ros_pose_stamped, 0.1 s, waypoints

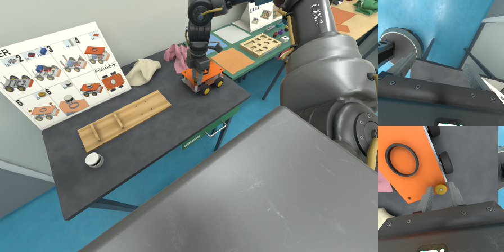R 526 -387 874, 0 0 -100, -99 14 0, 36. L 450 400 962, 0 0 -100, 100 9 0, 110. Base. Head -36 58. Camera 106 -40 1325, 43 -31 -84, -58 -81 0
right_pose: {position: {x: 0.5260, y: -0.3871, z: 0.8736}, orientation: {x: 0.656, y: -0.755, z: -0.001, w: 0.000}}
right_gripper: {position: 0.0361}
left_pose: {position: {x: 0.4497, y: 0.4003, z: 0.9617}, orientation: {x: -0.675, y: -0.738, z: 0.002, w: 0.001}}
left_gripper: {position: 0.1100}
base: {forward: 0.0000, left: 0.0000, turn_left: 0.000}
head: {pan: -0.624, tilt: 1.005}

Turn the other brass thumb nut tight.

right_pose: {position: {x: 0.5258, y: -0.3873, z: 0.8736}, orientation: {x: 0.818, y: -0.576, z: -0.001, w: 0.001}}
left_pose: {position: {x: 0.4499, y: 0.4004, z: 0.9616}, orientation: {x: -0.675, y: -0.738, z: 0.002, w: 0.001}}
